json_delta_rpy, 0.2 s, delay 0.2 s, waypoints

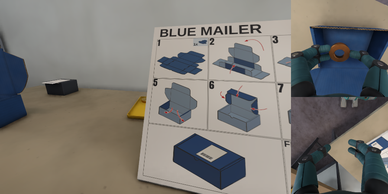R 367 -304 943, 0 13 -99, -1 99 13, 44, tips 0 -31 145, 12 30 147, -12 30 146. L -3 637 900, -1 0 -100, -73 69 1, 42, tips 0 31 129, 12 -27 130, -12 -28 130. Base. Head 46 18. Camera 164 67 980, 66 68 -31, 72 -70 0

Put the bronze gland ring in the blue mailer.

{"right": {"position": {"x": 1.1, "y": -1.1, "z": -0.5}, "thumb": {"thumb_x": 0.0, "thumb_y": -0.3, "thumb_z": -0.5}, "index": {"index_x": 0.0, "index_y": 0.3, "index_z": 0.0}, "middle": {"middle_x": 0.0, "middle_y": -0.8, "middle_z": 0.2}}, "left": {"position": {"x": -35.0, "y": 21.5, "z": -25.0}, "rotation": {"roll": 0.0, "pitch": 0.3, "yaw": 0.7}, "grip": 0.22, "thumb": {"thumb_x": 0.0, "thumb_y": -9.0, "thumb_z": -3.0}, "index": {"index_x": 0.0, "index_y": 6.0, "index_z": -2.6}, "middle": {"middle_x": 0.0, "middle_y": 7.0, "middle_z": -1.0}}, "base": {"forward": -0.3, "left": 0.2, "turn_left": 0.0}}
